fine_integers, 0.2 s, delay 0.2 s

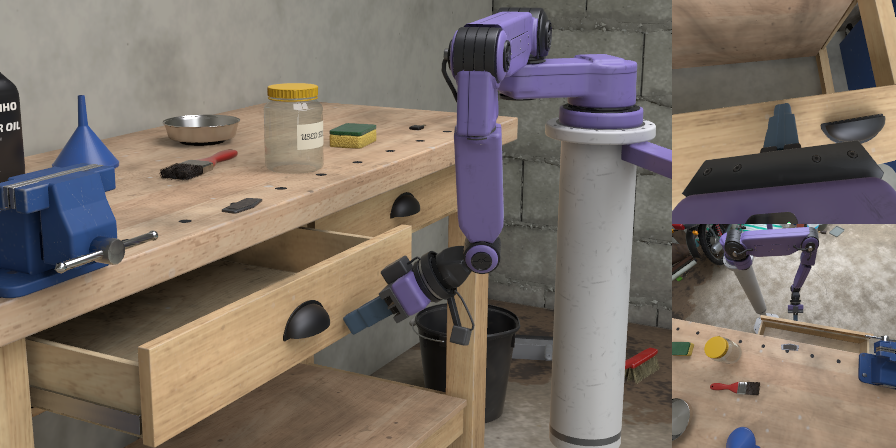R 417 102 734, 70 -46 -55, 55 84 0, 0. Camera 796 1564 1266, -23 -94 -25, -97 24 -1
41677,10200,73360,6213,20861,-3321,0

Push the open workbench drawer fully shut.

48853,2957,73249,5954,20062,-3507,0
